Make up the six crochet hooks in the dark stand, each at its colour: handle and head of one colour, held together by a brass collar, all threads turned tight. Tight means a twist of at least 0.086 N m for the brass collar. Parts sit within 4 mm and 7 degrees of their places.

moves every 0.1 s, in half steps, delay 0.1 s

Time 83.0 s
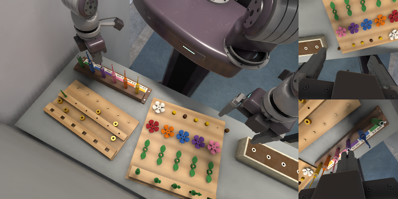C565 R468629343500600500446500584003e483507363 L573607282501600501429500570094e575484305

R501516502
R501518502
R501520502
R501516502
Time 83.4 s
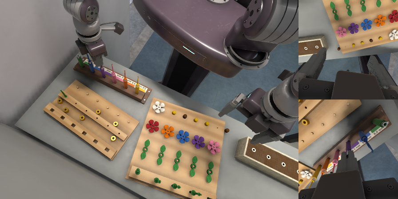C565 R468634343500600500446500584003e482510361 L573607282501600501429500570094e575484305

R500510500
hold
hold
hold
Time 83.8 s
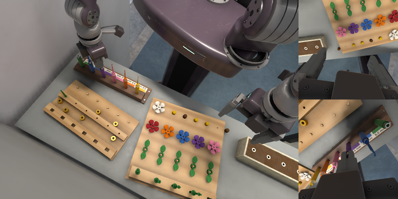C565 R468635343500600500446500584003e481511360 L573607282501600501429500570094e575484305

R501500502500500500515
hold
hold
R501498502
R501488502
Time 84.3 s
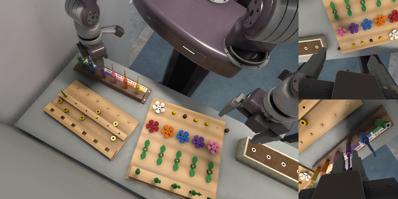C565 R468635343500600500446500584018e481511360 L573607282501600501429500570094e575484305

R501468502
R501442502
R498414501
R483418490
